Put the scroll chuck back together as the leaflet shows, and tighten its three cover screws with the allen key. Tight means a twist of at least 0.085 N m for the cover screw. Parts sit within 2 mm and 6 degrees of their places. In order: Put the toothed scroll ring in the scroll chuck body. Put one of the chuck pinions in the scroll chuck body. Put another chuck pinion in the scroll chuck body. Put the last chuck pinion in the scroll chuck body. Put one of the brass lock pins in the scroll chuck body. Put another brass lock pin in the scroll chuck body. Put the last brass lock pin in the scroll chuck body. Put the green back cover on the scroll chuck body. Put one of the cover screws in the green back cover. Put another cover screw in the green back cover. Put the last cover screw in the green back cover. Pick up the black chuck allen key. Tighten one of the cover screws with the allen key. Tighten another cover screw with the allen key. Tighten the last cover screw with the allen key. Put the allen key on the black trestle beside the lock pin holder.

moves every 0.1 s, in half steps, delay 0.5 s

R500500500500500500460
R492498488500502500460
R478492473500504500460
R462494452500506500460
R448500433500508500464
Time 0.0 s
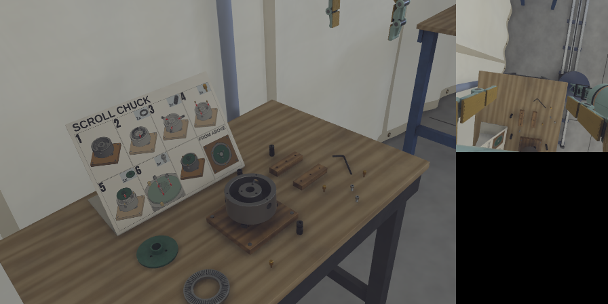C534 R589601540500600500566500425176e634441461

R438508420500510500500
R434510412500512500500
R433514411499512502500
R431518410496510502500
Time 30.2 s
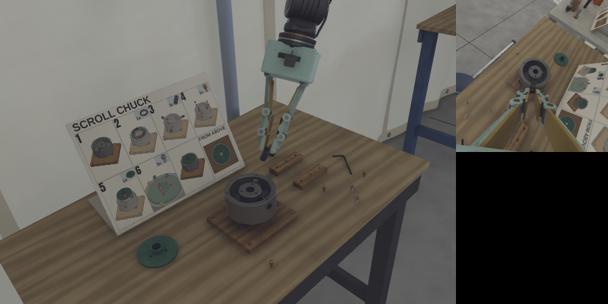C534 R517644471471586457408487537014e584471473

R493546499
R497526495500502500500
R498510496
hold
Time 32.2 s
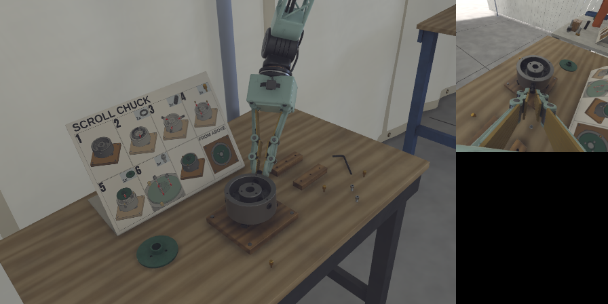C534 R512661470478571433405500531014e570497489

R500500500500500500514
R500500500500500500507
hold
hold
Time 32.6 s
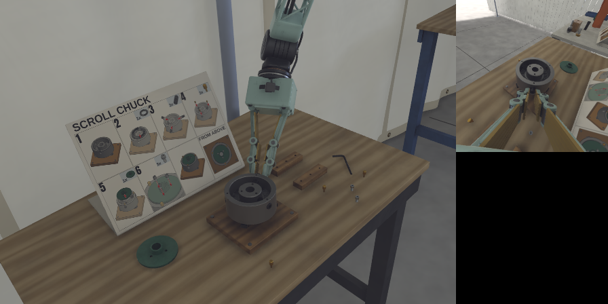C534 R511661468478571433405500531014e570496488

hold
hold
hold
hold
R504500508
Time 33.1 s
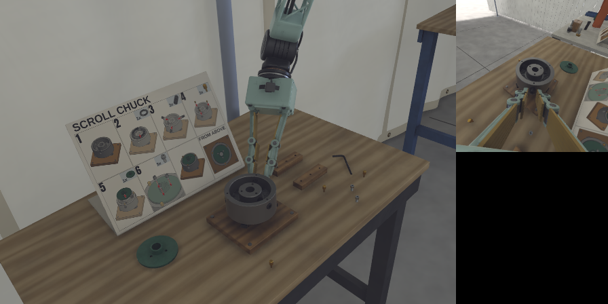C534 R511661468478571433405500531022e570496488

R506500515
R505500519
R505502517
R504502511
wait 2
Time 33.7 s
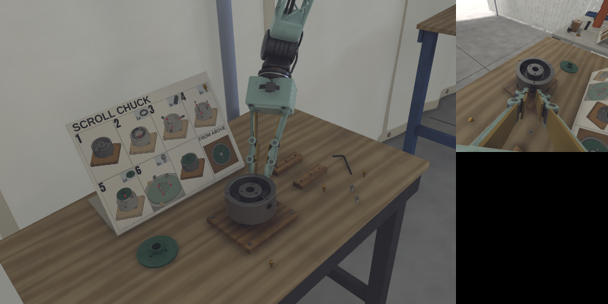C534 R512661469478571433405500531022e570497489

R500500497500500500487
hold
R500500500
hold
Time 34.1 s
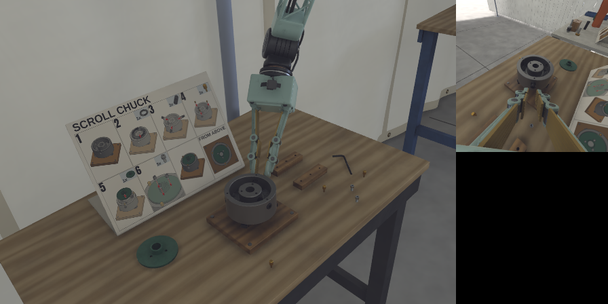C534 R512661472478571433405500531022e571497491

R500500500
R498500496
R497500490
R496500486
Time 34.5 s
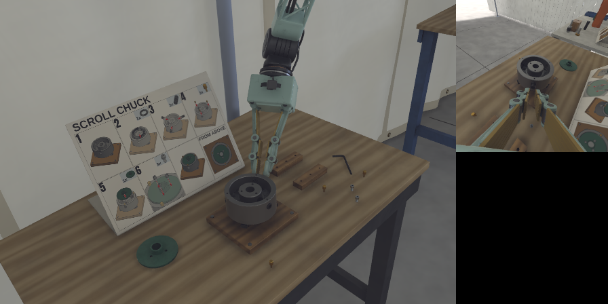C534 R512662472478571433405500531007e571497491

R495500483
R496500486
R496500489
hold
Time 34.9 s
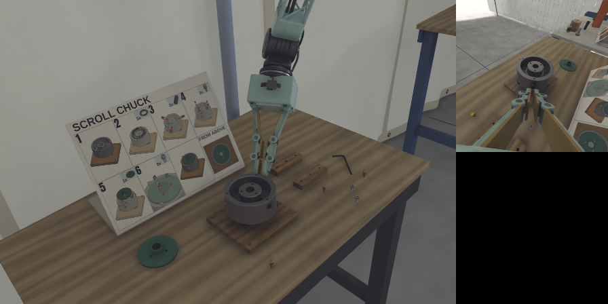C534 R512662471478571433405500531007e571497490

hold
hold
R505492517
R510484536497500500500
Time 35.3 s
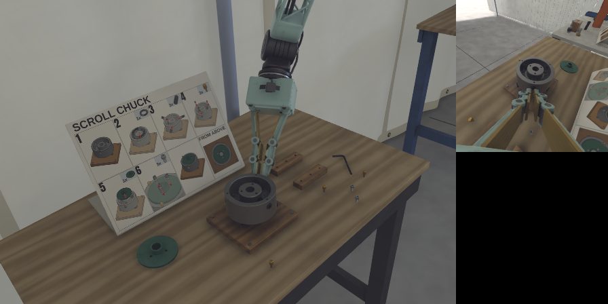C534 R511662468478571433405500531007e570497488

R517480559496500502500
R520488575493500502527
R522494589492500501500
R523498597490500503500
R523502600490500503500
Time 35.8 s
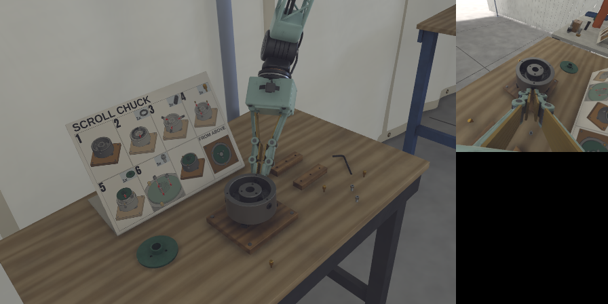C534 R511661470478571433405500531007e571496490

R523502600492500504500
R521506599492500504500
R521506596492500504500
R520510587493502502500
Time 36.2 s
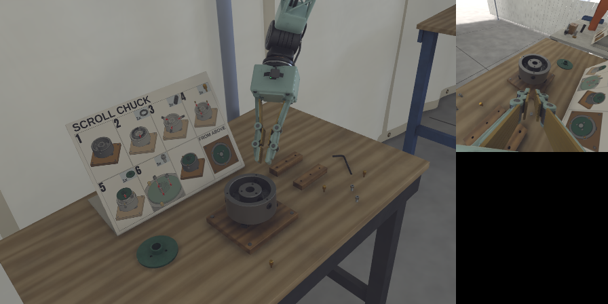C534 R516658486477568430405500531027e578501501

R517514575493502502500
R512516553
R507518536496500502500
R503512515
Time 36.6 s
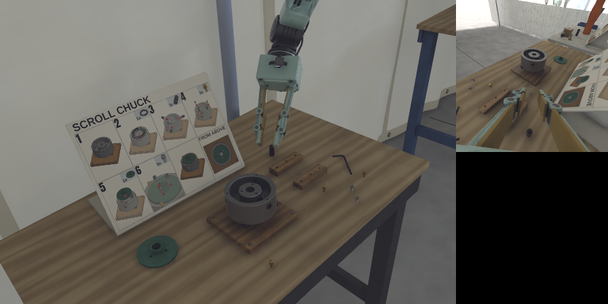C534 R520658506476563426405500531034e584512514

R501508506
hold
hold
hold
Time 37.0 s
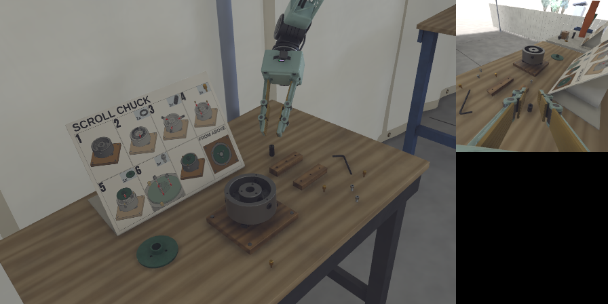C534 R524661520475559423405500531034e588522522

hold
hold
R499514494
R499528489
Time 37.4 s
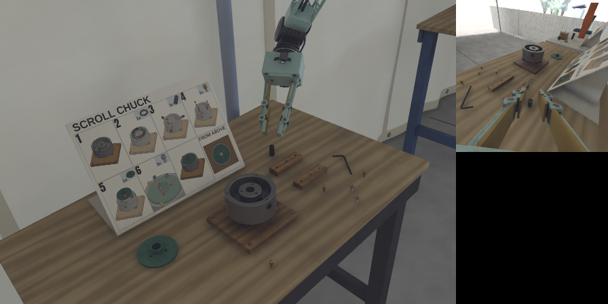C534 R524662522475559423405500531034e588523522

R497538485
R497536488
R497530490
R497522495500500500475
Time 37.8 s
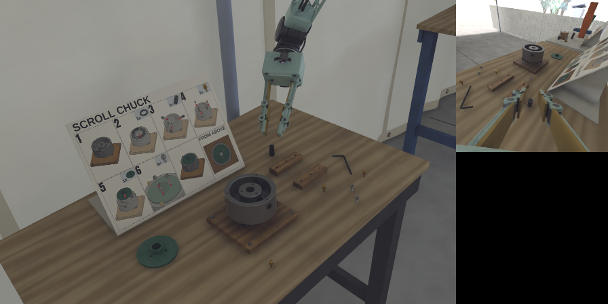C534 R524663521475559423405500531034e588523523

R498510496
R498506499
hold
hold
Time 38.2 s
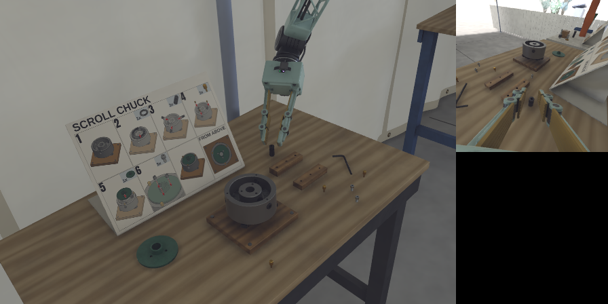C534 R523670519475558423405500531034e586528523

hold
hold
R500480500
R500456500
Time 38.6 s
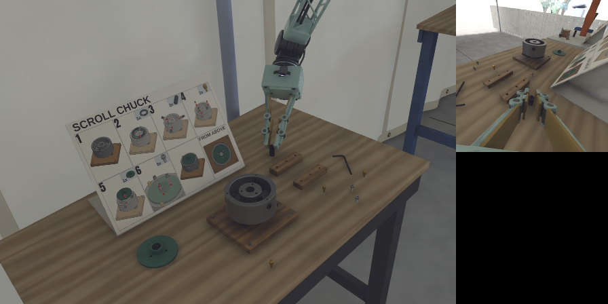C534 R523671518475558423405500531015e585529524

R498426496
R493412487501500498500
R481408469
R469414452501500496500
R465434447507504485500
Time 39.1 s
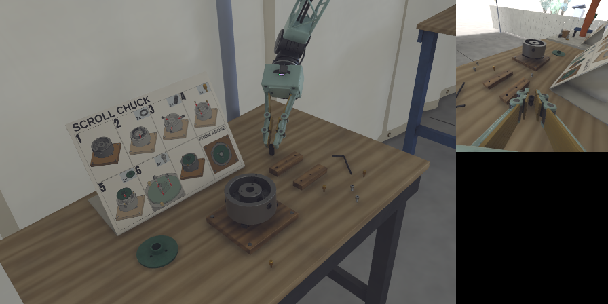C534 R523668518475558423405500531014e586526523

R467450448511508476500
R467462451518512471500
R469468450519512469500
R465472447519510469500
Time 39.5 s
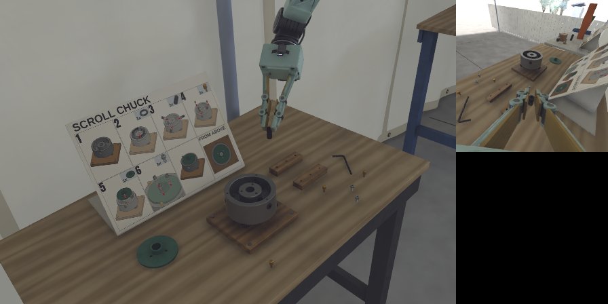C534 R519650513474560424405500533014e587509514

R464476446520510468500
R462478445520510468500
R463480443519512469500
R461486443521512471500
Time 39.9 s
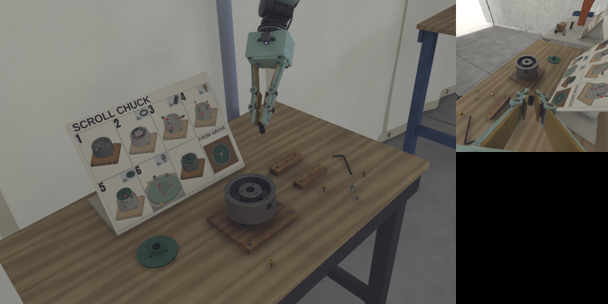C534 R513641502481572433410514541014e582494498

R461490443519512469500
R461494443519512469500
R461496443519512469500
R462500442519512469500
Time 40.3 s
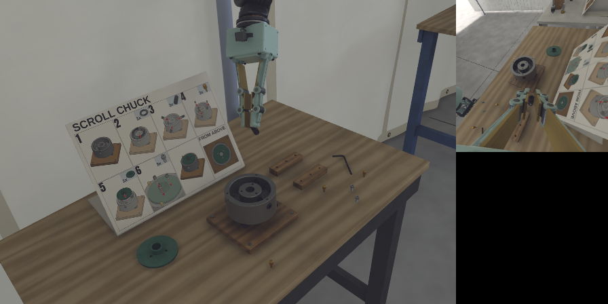C534 R505636491494583445418528551014e575485481

R462502442519510469500
R462508442518510471500
R461512443519512469500
R461516443519512469500
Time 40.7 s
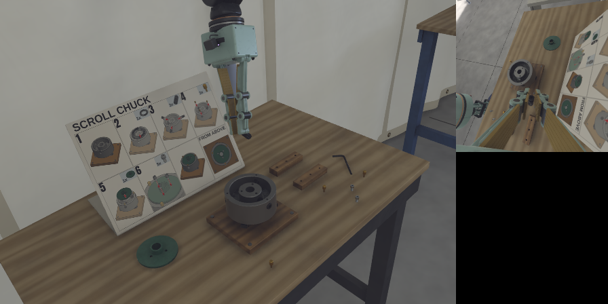C534 R497635479509590457431537562014e565483466

R461518443519512469500
R463522443518512471500
R465526447518512471500
R467530448518512468500
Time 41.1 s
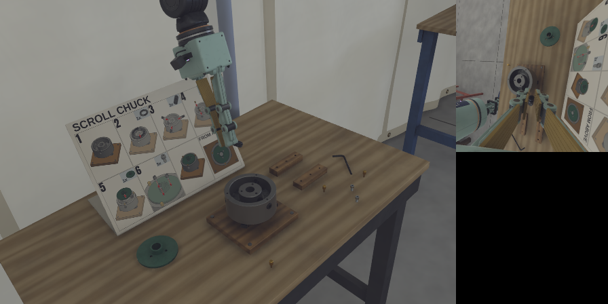C534 R489636467526591468445541573014e553489454

R466536450518512468500
R467542451518512468500
R472548455516512470500
R477558459512508479500
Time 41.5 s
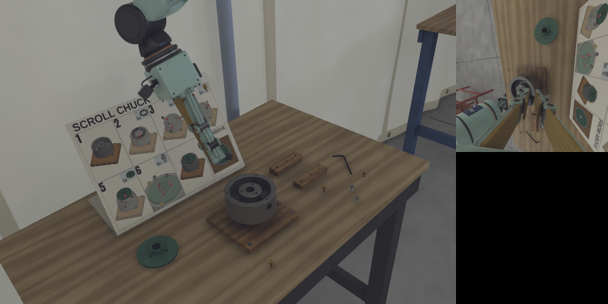C534 R481640456543588477461540583014e539502443

R483566464504504488500
R494560475
R500546487
R504526495
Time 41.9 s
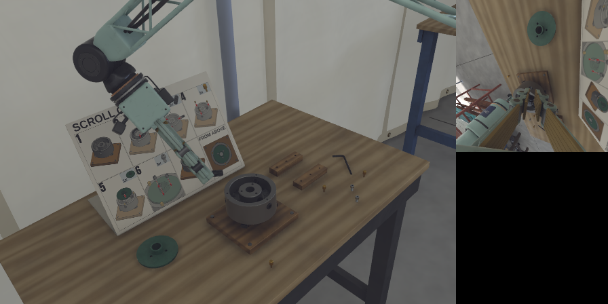C534 R474647446559579484477535591014e525524434

R502510501500502503500
hold
hold
hold
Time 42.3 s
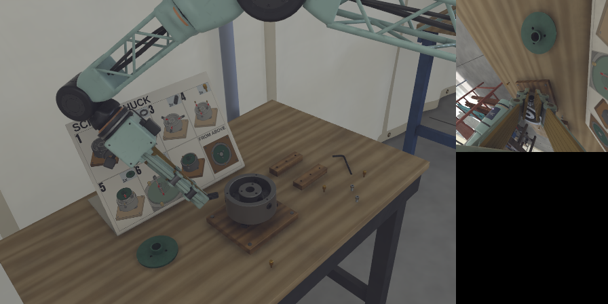C534 R472659440564575485481535592014e519538431

hold
hold
R506500499
R514500501
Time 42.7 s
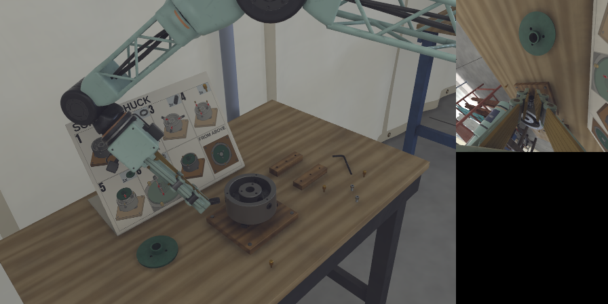C534 R473660441563576485481534592014e519537431

R520500503
R522500505
R519500505
R518500504
R518500504
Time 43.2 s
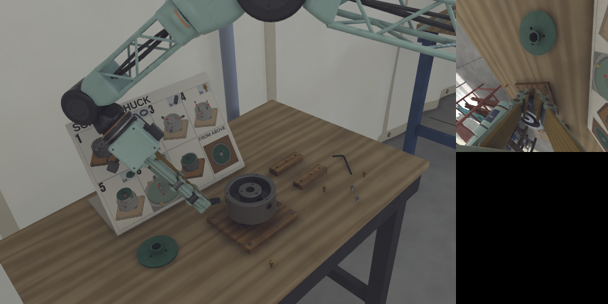C534 R474660441563576485481534592014e520536431

R518500504
R515498504
R512500502
hold
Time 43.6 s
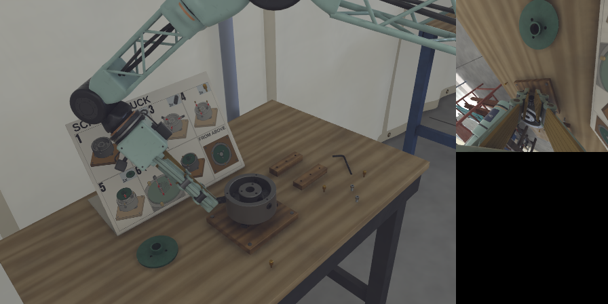C534 R478661441563576485481534592014e521532432

hold
hold
R500500500500500500514
R500500500500500500507
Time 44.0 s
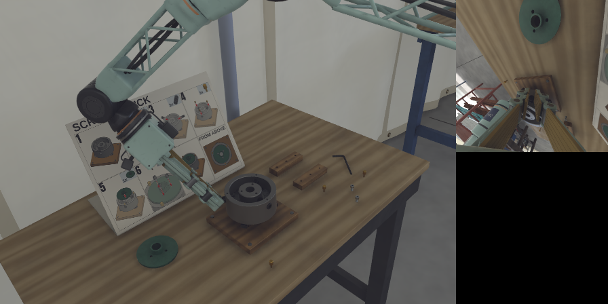C534 R481661442563576485481534592014e523529433

hold
hold
hold
hold
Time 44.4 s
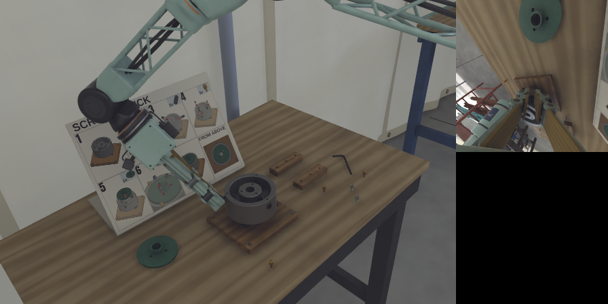C534 R481661442563576485481534592014e522529433

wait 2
R493500499
R485500496
R481500495
R482500496
R490500497
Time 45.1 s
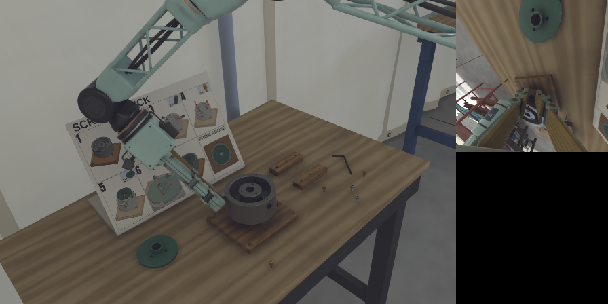C534 R481661442563576485481534592022e522529433

hold
hold
R500500500500500500487
hold
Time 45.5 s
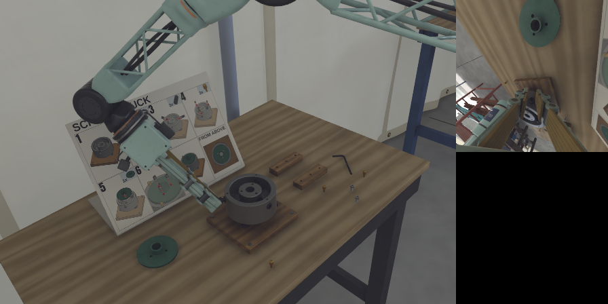C534 R478661441563576485481534592022e521532432

hold
hold
hold
hold
hold
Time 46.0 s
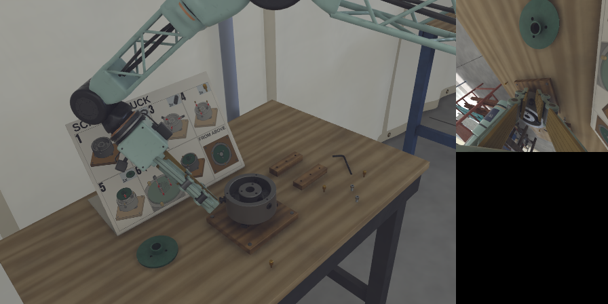C534 R477660441563576485481534592022e521532432

R503500502
R509500502
R515500504
R516500502
R515500504
R512500502
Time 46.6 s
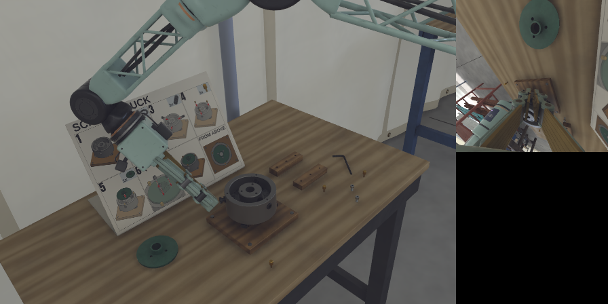C534 R478661441563576485481534592007e521532432

R506500502
hold
hold
R487484497
